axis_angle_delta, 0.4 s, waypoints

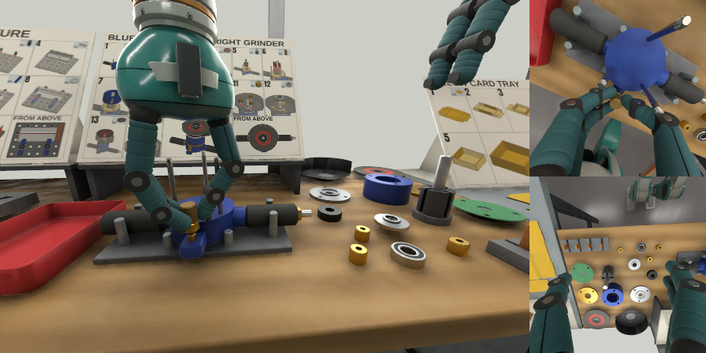R 358 -266 194, -1 0 -100, 1 100 0, 126, tips 0 -75 146, 12 74 147, -12 74 147. L 372 45 66, -2 3 -100, 40 -92 -4, 5, tips 0 12 145, 12 -10 146, -12 -10 147. Base. Head -6 16. Camera 190 -10 149, 96 -10 -27, -11 -99 0

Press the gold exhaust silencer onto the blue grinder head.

right position: 0.0 0.0 0.0; thumb: 0.0 0.0 0.0; index: 0.0 0.0 0.0; middle: 0.0 0.0 0.0
left position: -0.1 0.0 -0.8; rotation: 0.94 0.35 0.00 1.1; gripper: 0.0; thumb: 0.0 -0.7 -0.3; index: 0.0 0.6 -0.2; middle: 0.0 0.7 -0.3
base: 0.0 0.0 0.0
